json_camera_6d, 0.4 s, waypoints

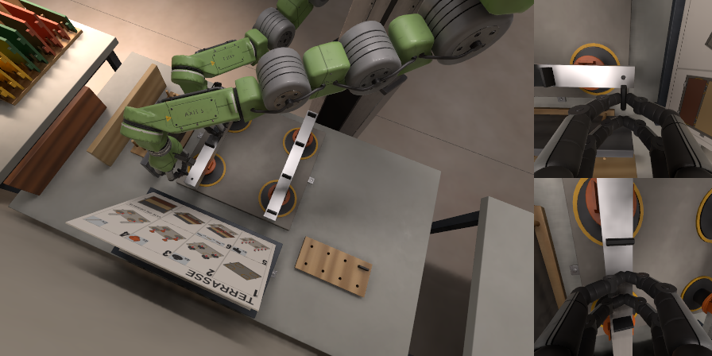R -168 -169 869, 14 41 90, 91 30 -27, 0, tips 19 -2 144, 18 7 146, -18 6 145, -18 -3 145. L -278 -29 771, -6 33 94, -38 86 -33, 2, tips 19 9 146, 18 -8 146, -18 -4 146, -18 6 145. Base. Camera 1691, 6 -33 -94
{"right": {"position": [-0.168, -0.169, 0.869], "rotation": [0.384, -0.863, 0.329, 0.913, 0.302, -0.273], "gripper": 0.000, "thumb": [0.019, -0.002, 0.144], "index": [0.018, 0.007, 0.146], "middle": [-0.018, 0.006, 0.145], "ring": [-0.018, -0.003, 0.145]}, "left": {"position": [-0.278, -0.029, 0.771], "rotation": [0.922, 0.380, -0.077, -0.383, 0.863, -0.328], "gripper": 0.002, "thumb": [0.019, 0.009, 0.146], "index": [0.018, -0.008, 0.146], "middle": [-0.018, -0.004, 0.146], "ring": [-0.018, 0.006, 0.145]}, "base": [0.000, 0.000, 0.000]}

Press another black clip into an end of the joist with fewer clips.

{"right": {"position": [-0.169, -0.168, 0.877], "rotation": [0.385, -0.863, 0.327, 0.913, 0.305, -0.270], "gripper": 0.000, "thumb": [0.019, 0.020, 0.131], "index": [0.018, -0.031, 0.121], "middle": [-0.018, -0.029, 0.121], "ring": [-0.018, 0.028, 0.122]}, "left": {"position": [-0.267, -0.022, 0.778], "rotation": [0.922, 0.380, -0.077, -0.383, 0.864, -0.327], "gripper": 0.000, "thumb": [0.019, -0.016, 0.132], "index": [0.018, 0.029, 0.122], "middle": [-0.018, 0.030, 0.121], "ring": [-0.018, -0.028, 0.122]}, "base": [0.000, 0.000, 0.000]}
